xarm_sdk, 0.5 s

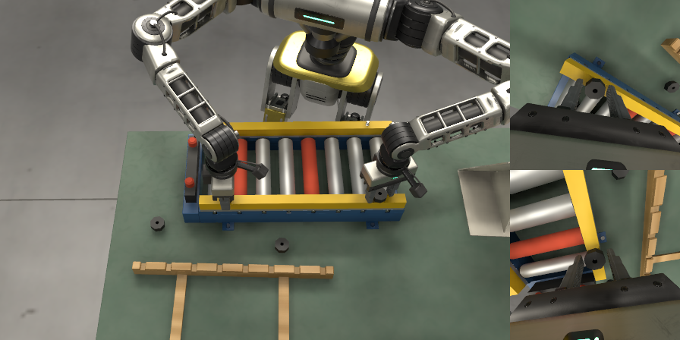R 502 -89 116, 1 0 -100, 93 36 1, 44. L 375 249 119, 1 0 -100, 64 -77 1, 44. Base. Camera 1064 203 1204, -50 -20 -84, -35 94 -1
right.set_servo_cartesian([502.0, -88.9, 116.2, 179.7, 0.1, 111.0])
right.set_gripper_position(340)
left.set_servo_cartesian([375.2, 248.7, 118.8, 179.4, -0.4, 39.5])
left.set_gripper_position(343)
base.move(0.0, 0.0, 0.0)

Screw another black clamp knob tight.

right.set_servo_cartesian([502.0, -88.9, 116.6, 179.8, 0.2, 113.6])
right.set_gripper_position(0)
left.set_servo_cartesian([375.3, 248.8, 118.9, 179.3, -0.5, 43.6])
left.set_gripper_position(0)
